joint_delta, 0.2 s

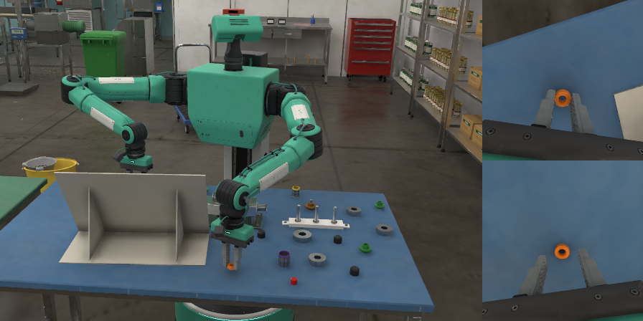R joints 96 53 -111 127 -97 74 -106, 447 -220 882, 0 1 -100, 0 -100 -1, 46. L joints 85 25 -96 46 92 -81 11, 794 293 873, 0 0 -100, -17 -99 0, 23. Torso joints 611. Base. Camera 1953 748 1634, -88 -33 -34, -36 93 2

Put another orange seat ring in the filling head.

L536513514528501458514487 B500500500
